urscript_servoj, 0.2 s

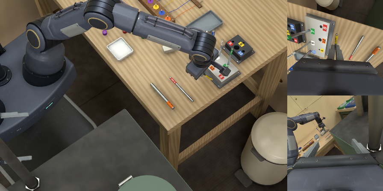R joints -12 -12 -12 128 66 45 96, 384 -94 238, 51 81 -28, 71 -58 -39, 110. L joints 3 42 -36 58 -6 74 -26, 528 495 56, -9 18 -98, 2 -98 -19, 5. Torso joints 423. Camera 990 -159 1383, -36 30 -88, 70 72 -4
servoj([-0.2033, -0.2138, -0.2097, 2.2383, 1.1458, 0.7838, 1.6759]) # right
rq_move(0) # right
servoj([0.0563, 0.7354, -0.6327, 1.0174, -0.1030, 1.2979, -0.4461]) # left
rq_move(244) # left
set_torso([0.423])

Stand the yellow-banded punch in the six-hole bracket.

servoj([-0.2033, -0.2130, -0.2103, 2.2387, 1.1472, 0.7832, 1.6738]) # right
servoj([-0.0521, 0.6238, -0.7232, 1.1963, -0.1307, 1.0951, -0.3666]) # left
rq_move(255) # left
